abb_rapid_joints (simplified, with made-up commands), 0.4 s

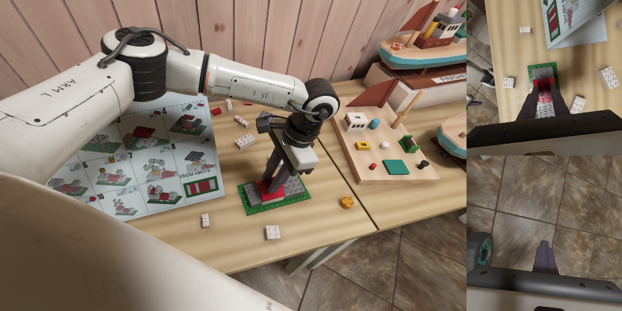R joints -16 9 9 28 -87 -3 -98, 73 -423 333, 19 -27 -94, -5 -96 26, 0. L joints 84 13 -101 78 -90 88 -163, 453 70 806, -14 16 -98, 75 66 0, 31. Torso joints 343. Base. Head 25 52. Camera 138 32 1305, 56 26 -79, 42 -91 0
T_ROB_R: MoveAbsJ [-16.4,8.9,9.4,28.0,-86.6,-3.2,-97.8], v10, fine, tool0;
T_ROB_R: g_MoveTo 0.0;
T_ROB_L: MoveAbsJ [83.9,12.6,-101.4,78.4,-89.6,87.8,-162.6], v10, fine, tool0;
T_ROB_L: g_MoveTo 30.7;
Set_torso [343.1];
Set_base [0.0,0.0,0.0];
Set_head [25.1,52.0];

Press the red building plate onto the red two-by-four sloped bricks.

T_ROB_R: MoveAbsJ [-16.4,8.8,9.7,28.0,-85.8,-3.2,-98.9], v10, fine, tool0;
T_ROB_L: MoveAbsJ [83.3,12.3,-101.7,77.6,-90.1,87.3,-162.9], v20, fine, tool0;
T_ROB_L: g_MoveTo 40.8;
